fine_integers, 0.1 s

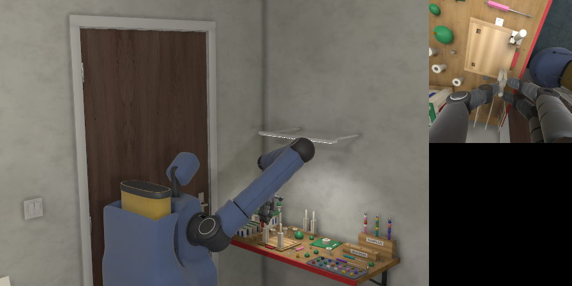R 702 -37 146, 0 10 -99, -99 -16 -2, 8, tips 0 -13 175, 15 23 178, -15 13 175. Base. Camera -1581 -1869 1049, 71 69 -16, 70 -72 -1
70237,-3731,14565,-23281,19839,971,826,0,-1287,17523,1517,2276,17793,-1517,1300,17503,0,0,0

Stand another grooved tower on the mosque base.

70260,-3756,14247,-23278,19830,964,0,0,-897,17375,1517,2265,17798,-1517,755,17273,-14,4,1
